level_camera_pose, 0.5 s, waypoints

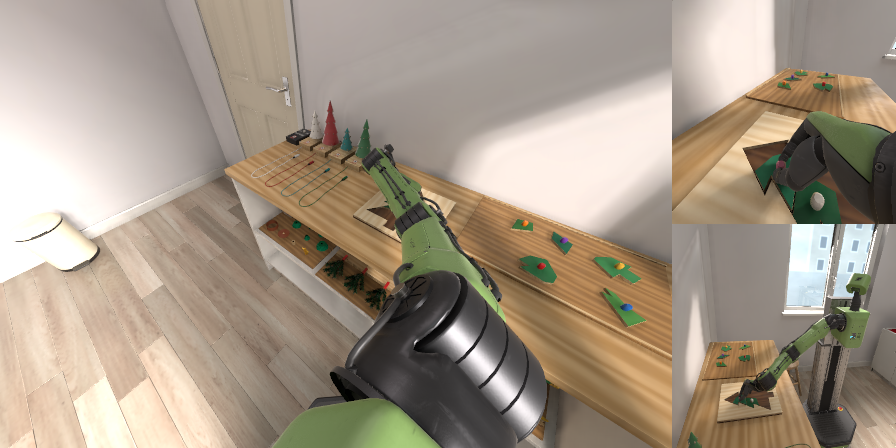R 274 527 654, 30 86 40, 81 -1 -58, 3, tips 15 33 124, 16 58 125, 7 45 63, -10 43 55. Base. Head -49 46. Camera 562, 0 72 70, 100 0 0
R568632414530586540581499442003t500500500i500500500m500500500r500500500 B500500500 E500500

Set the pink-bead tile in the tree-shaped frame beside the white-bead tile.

R568633414530586540581499442000t501514495i502486495
